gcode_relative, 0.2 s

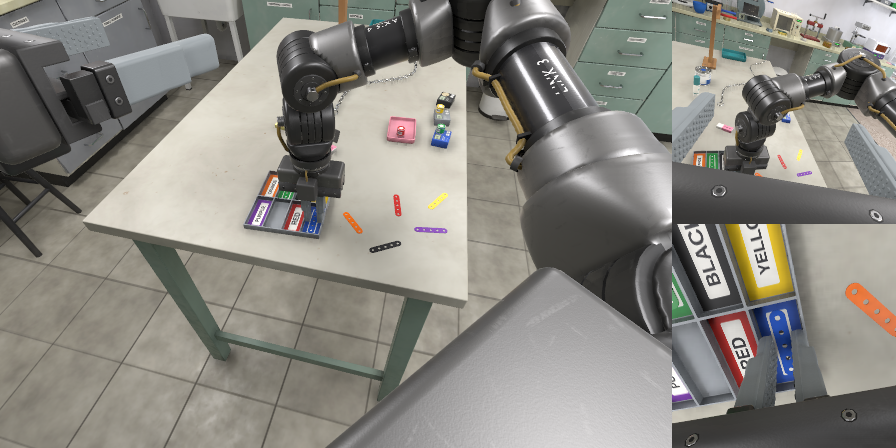R 519 -288 18, -1 2 -100, -72 -69 0, 14. L 409 -86 415, 40 -91 -11, -91 -41 7, 110. Camera 114 -46 515, 54 -39 -74, -59 -81 0

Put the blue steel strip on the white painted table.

T1 G91 G1 X0.1 Y0.0 Z-4.2 A0.0 B0.0 C0.0 S14.3
